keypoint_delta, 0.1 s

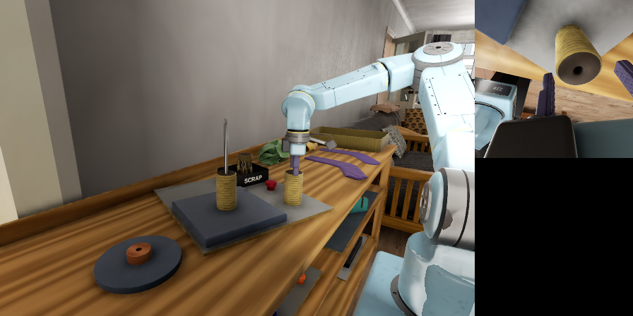R 170 236 723, 0 100 -1, 11 1 99, 72. Camera 361, 0 26 96, 100 0 0

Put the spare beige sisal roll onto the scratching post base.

R500515504502500523497500475
